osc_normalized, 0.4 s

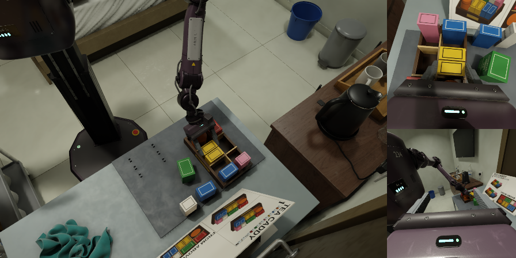R 319 -97 477, -8 99 -7, 99 8 -11, 110. L 442 481 80, 62 23 -75, 34 -94 0, 65. Base. Camera 845 272 1015, -46 16 -87, 29 96 2

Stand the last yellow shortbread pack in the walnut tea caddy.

[0.000, 0.000, 0.000, 0.000, 0.000, 0.000, -1.00, 0.002, 0.000, 0.001, 0.000, 0.000, 0.000, -0.55, 0.000, 0.000, 0.000]
